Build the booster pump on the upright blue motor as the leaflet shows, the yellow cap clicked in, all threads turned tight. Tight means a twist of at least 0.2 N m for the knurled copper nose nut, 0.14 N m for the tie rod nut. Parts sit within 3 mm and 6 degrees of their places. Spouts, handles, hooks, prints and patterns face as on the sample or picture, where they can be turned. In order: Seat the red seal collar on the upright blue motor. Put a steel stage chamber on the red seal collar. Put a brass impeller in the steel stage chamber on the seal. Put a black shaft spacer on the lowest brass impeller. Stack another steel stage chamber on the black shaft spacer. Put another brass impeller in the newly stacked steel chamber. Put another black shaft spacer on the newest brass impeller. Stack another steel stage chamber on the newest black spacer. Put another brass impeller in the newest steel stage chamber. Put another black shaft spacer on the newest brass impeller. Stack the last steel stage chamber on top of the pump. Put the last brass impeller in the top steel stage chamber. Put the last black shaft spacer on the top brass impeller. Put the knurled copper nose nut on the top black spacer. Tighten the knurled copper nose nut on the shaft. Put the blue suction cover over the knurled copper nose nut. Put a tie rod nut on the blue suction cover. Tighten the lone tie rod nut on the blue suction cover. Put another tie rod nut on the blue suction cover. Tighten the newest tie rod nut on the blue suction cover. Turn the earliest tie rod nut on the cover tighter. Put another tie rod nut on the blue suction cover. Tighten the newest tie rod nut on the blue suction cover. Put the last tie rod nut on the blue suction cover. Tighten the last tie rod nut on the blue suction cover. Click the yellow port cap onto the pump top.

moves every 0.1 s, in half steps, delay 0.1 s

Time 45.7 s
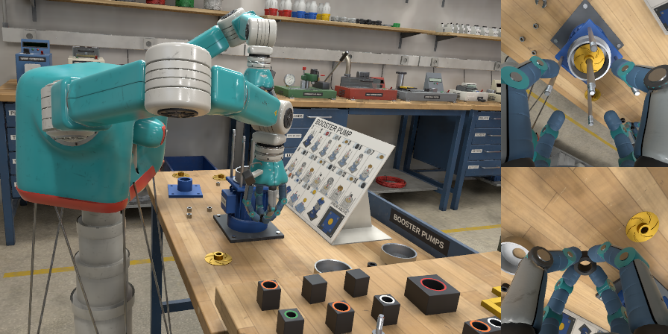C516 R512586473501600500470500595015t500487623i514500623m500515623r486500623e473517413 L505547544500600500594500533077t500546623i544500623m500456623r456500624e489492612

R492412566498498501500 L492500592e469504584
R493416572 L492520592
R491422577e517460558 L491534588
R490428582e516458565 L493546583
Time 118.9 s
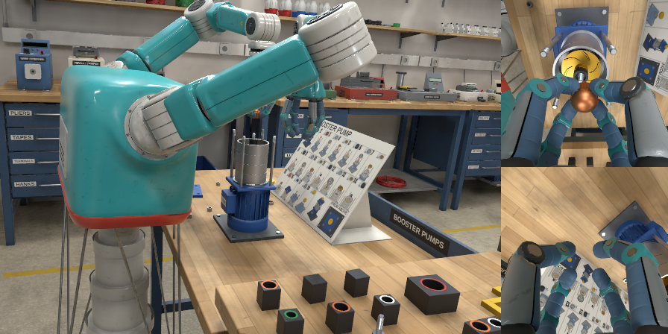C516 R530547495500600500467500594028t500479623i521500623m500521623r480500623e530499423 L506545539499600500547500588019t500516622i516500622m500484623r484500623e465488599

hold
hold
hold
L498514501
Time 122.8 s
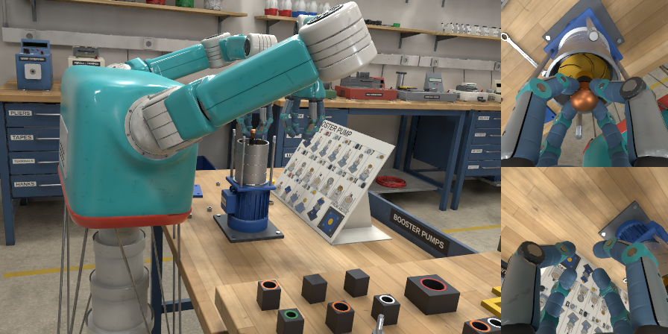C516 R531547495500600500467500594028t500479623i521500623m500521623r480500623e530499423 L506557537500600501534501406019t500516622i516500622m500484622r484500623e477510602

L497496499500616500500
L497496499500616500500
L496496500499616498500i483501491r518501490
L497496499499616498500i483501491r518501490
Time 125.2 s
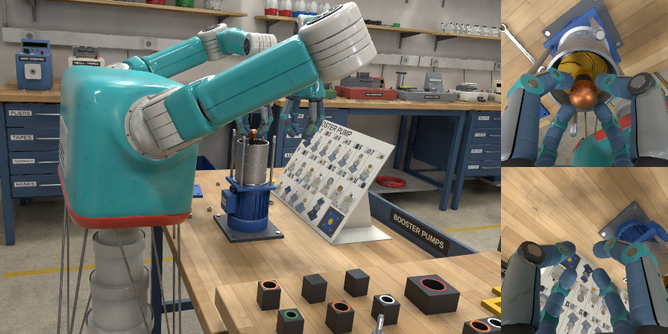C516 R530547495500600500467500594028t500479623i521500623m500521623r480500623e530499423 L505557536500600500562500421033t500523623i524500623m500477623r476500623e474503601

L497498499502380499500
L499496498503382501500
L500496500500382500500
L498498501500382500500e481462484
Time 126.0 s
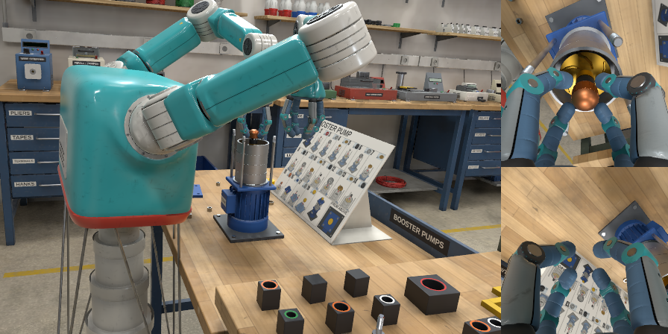C516 R530547495500600500467500594028t500479623i521500623m500521623r480500623e530499423 L505557536500600500555500583033t500523623i524500623m500476623r476500623e466486594

hold
hold
hold
L497500499t500493500i492500500m500508500r508500500
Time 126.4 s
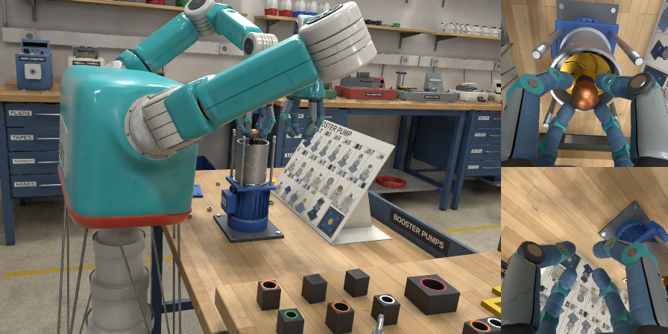C516 R530547495500600500467500594028t500479623i521500623m500521623r480500623e530499423 L505557537499600500537500593033t500523623i524500623m500476623r476500623e465486593

L497502499501500497500t500489500i489500500m500512500r512500500
L500502500t500489500i488500500m500512500r512500500
L500500500500508500500t500499499i497500498m500503498r503500498
L498500501500550500500t500495496i492500495m500510494r509500494
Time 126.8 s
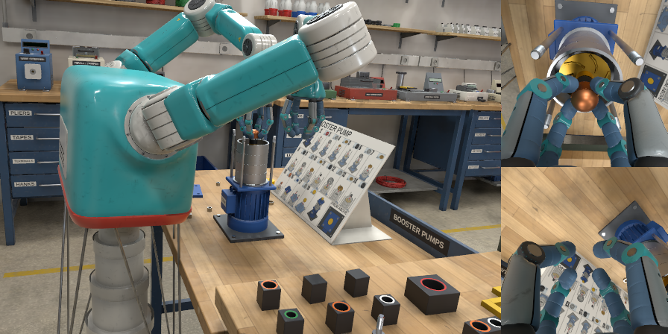C516 R530547495500600500467500594028t500479623i521500623m500521623r480500623e530499423 L505557537500600500538499593021t500517624i517500624m500482625r482500625e465485593

L498502501500594500500t500490493i485500490m500517489r517500489
L497498499500614500500t500490494i487500492m500516491r516500491
L497498499500618500500t500493497i491500495m500512494r512500494
L497496499500620500500
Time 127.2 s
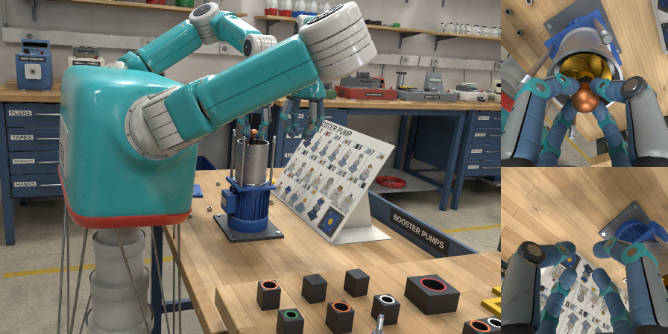C516 R531547495500600500467500594028t500479623i521500623m500521623r480500623e530499423 L505558537500600500593500538020t500517622i516500622m500484623r483500622e470493598

L497496499500620500500i491500496
L497498499499620498500t500492496i490500495m500512494r513500494e513528512
L497496499499618498500t500493496i491500496m500511494r512500494
L497496499500618500500
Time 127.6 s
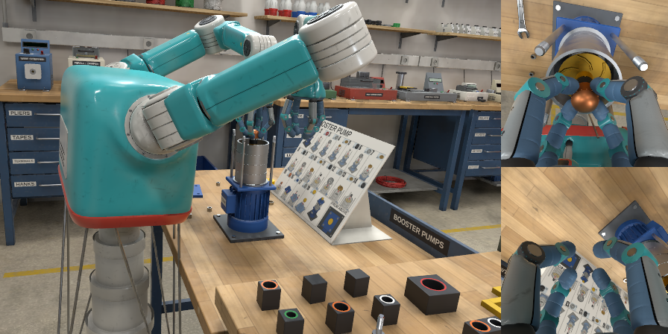C516 R531547495500600500467500594028t500479623i521500623m500521623r480500623e530499423 L505558537500600500592500461020t500517622i516500622m500484623r483500622e472498600

L497496499500618500500t500492496i490500495m500512494
L497496499500618500500
L497496499499618498500t500493497i491500496m500511495
L497496499499618498500t500492496i490501495m500512494
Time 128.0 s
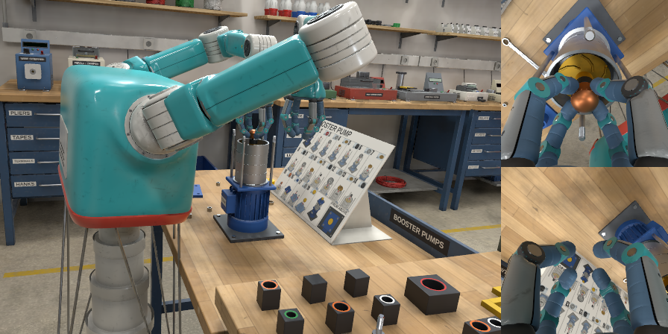C516 R531547495500600500467500594028t500479623i521500623m500521623r480500623e530499423 L506558537500600500528500404020t500517622i516500622m500483622r483500622e475505602

L497496499500620500500t500493497i491501496m500511495
L497496499500620500500i491501496r511501495
L496496500499618498500i491501496r511501495
L496496500499618498500i491501496r511501495e506518500
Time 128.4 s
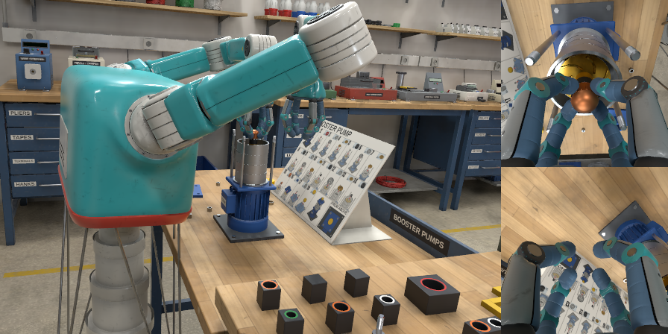C516 R531547495500600500467500594028t500479623i521500623m500521623r480500623e530499423 L506558537500600500443500418020t500517622i517500622m500483622r483500622e478512603

L497496499500618500500t500492496i489501495m500512494r512501494
L497496499500620500500t500491495i487501494m500515492r514501493
L497496499499612498500t500493496i490501495m500512494r511501494
L497496499499570498500t500498499i497500498m500504498r504500498
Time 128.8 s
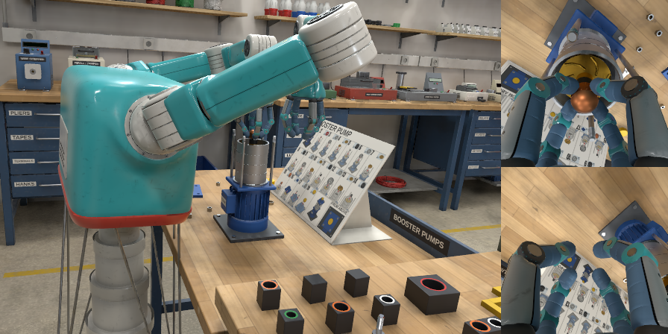C516 R531547495500600500467500594028t500479623i521500623m500521623r480500623e530499423 L506558537500600500400500502020t500516622i516500622m500483622r483500622e480518603

L497494499t500501500i501500500m500499500r499500500
L497492499502504499500t500502500i503500500m500498500r498500500
L497492499500492500500t500503500i503500500m500497500r497500500
L497496499500450500500t500503500i503500500m500497500r497500500
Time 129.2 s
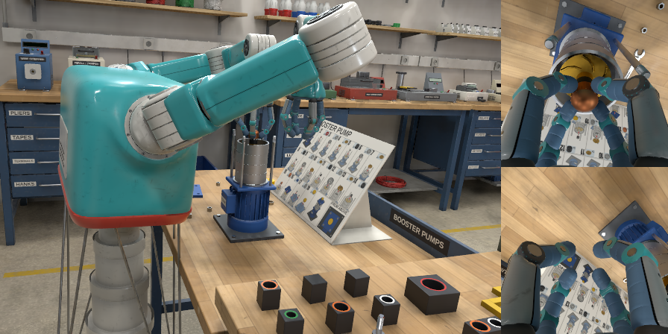C516 R531547495500600500467500594028t500479623i521500623m500521623r480500623e530499423 L505557537500600500401500512024t500518622i519500622m500481623r481500623e480518602

L498498501501406502500
L498498501501386502500t500502500i503500500m500497500r498500500
L499498498500382500500t500502501i502500501r498500500e490472502
L499498498500382500500t500502501i502500501m500498500
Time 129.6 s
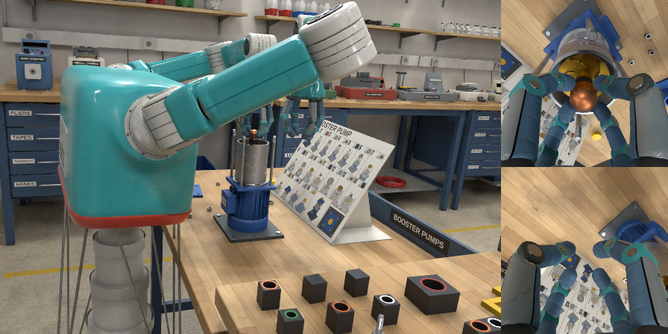C516 R531547495500600500467500594028t500479623i521500623m500521623r480500623e530499423 L505557537500600500422500437031t500522622i522500622m500478623r478500623e478514603

L497498499501382502500t500502501i502500501r498500501
L498498501500380500500
L498496501500380500500
L498496501500382500500e488468496
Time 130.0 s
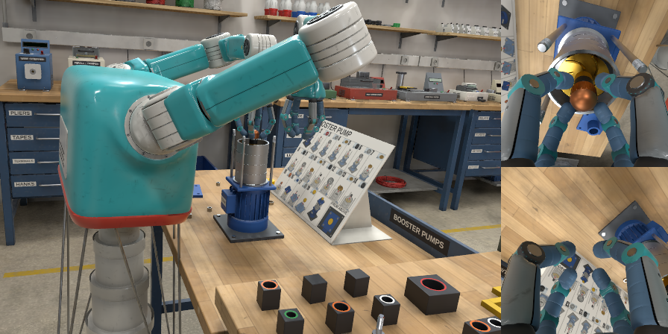C516 R531547495500600500467500594028t500479623i521500623m500521623r480500623e530499423 L505557537500600500489500401033t500523623i523500623m500477623r476500623e477509602

L499498498500382500500
L499498498500382500500
L498498501501382502500
L498496501501380502500e485466491
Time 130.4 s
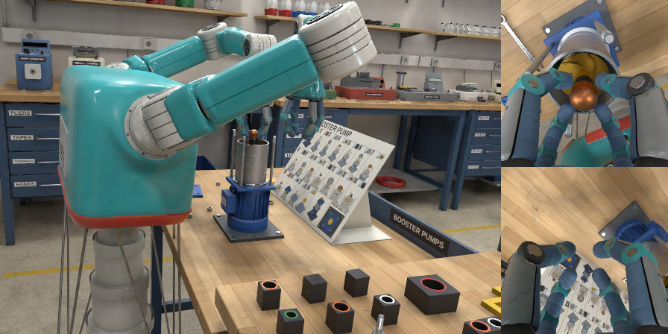C516 R531547495500600500467500594028t500479623i521500623m500521623r480500623e530499423 L505557537500600500570500429033t500523623i523500623m500477623r476500623e474503601

L497496499500382500500
L497498499500380500500
L498498501500382500500
L500498500500382500500e482464482
